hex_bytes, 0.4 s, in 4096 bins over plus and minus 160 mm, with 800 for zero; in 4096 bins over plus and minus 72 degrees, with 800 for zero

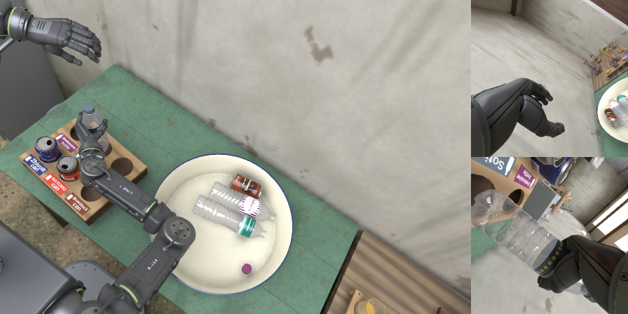R -268 908 611, 36 8 93, -93 0 36, 28, tips 13 18 103, 17 60 104, 3 58 103, -10 58 102, -24 63 92. L -228 583 546, 61 78 11, -78 59 20, 45, tips 13 -10 105, 18 -68 105, 3 -68 105, -11 -69 102, -23 -70 92. Base. Camera 1119, 16 86 49, 98 -18 0

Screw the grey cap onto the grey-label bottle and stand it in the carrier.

80A807802800800800D668008008008008008008008008008008008008008008007F97FF7FB8008008006FF800800800800800800800800800800800800800800800800800800
